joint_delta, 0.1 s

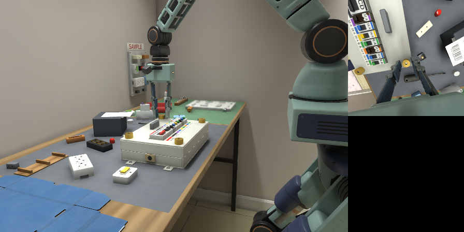R joints -2 39 -16 98 14 45 65, 541 -85 874, 0 0 -100, 100 7 0, 34. Torso joints 340. Base. Camera 140 797 1093, 36 -90 -23, -93 -36 -2

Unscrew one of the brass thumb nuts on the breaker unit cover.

R444512426501561509747500
